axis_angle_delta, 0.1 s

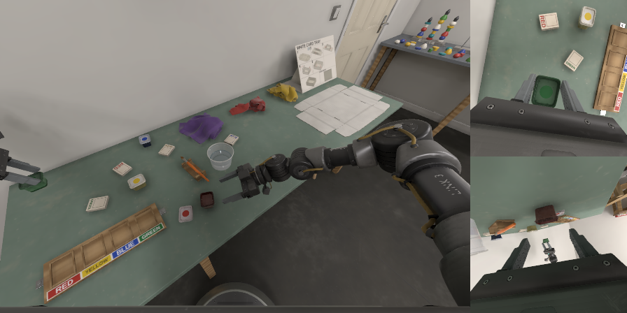R 471 40 80, -15 89 -42, -99 -17 0, 79. L 474 662 163, 25 -34 -91, -81 -59 0, 50. Base. Head 0 48. Camera 129 1 640, 67 0 -74, 0 -100 0

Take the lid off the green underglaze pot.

right position: 0.0 0.0 0.0
left position: 0.0 0.0 0.0; rotation: 0.76 0.20 0.61 0.1; gripper: 4.0
base: 0.0 0.0 -0.1
